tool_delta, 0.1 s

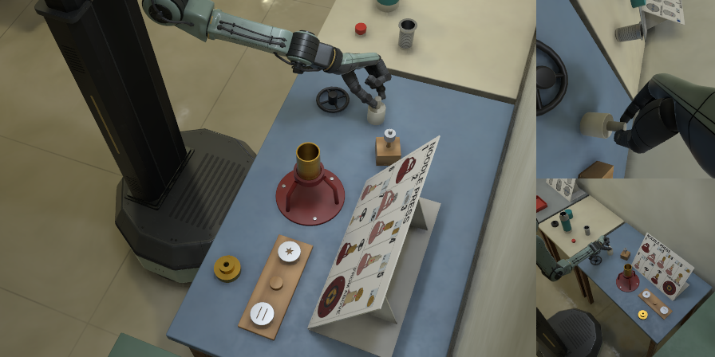R 181 1301 1087, 49 73 -48, 70 0 71, 5, tips 19 38 149, 21 72 151, 8 52 90, -13 48 80. Base. Camera 1388, -7 84 54, 100 8 0

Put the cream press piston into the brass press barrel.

R483495482500500500495t502510497i501493497m500499496r500500497 B500500500
